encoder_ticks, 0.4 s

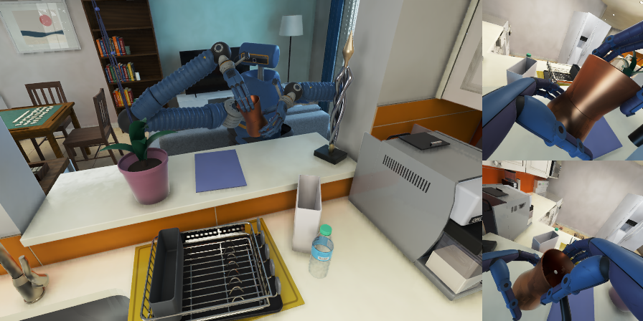R joints 56 102 10 142 107 -98 91, 307 -394 415, 26 27 -92, 81 -58 6, 91, tips 13 -3 146, 23 103 143, 5 102 143, -11 98 138. L joints 103 10 -77 124 63 -47 127, 329 -358 317, -50 -72 -48, -85 51 12, 116, tips 15 27 139, 23 -111 142, 6 -111 142, -10 -111 138. Torso joints 338. Camera 1040 -1093 755, -64 56 -52, 68 73 -4
2689,3206,2159,3659,3263,933,3083,91,13,-3,146,23,103,143,5,102,143,-11,98,138,3218,2157,1173,3461,2767,1515,3493,116,15,27,139,23,-111,142,6,-111,142,-10,-111,138,338

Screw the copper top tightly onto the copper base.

2689,3206,2159,3658,3264,933,3082,76,16,38,147,20,70,142,7,85,142,-10,93,139,3217,2157,1173,3461,2766,1515,3493,116,15,27,139,23,-112,142,6,-112,142,-10,-112,138,338
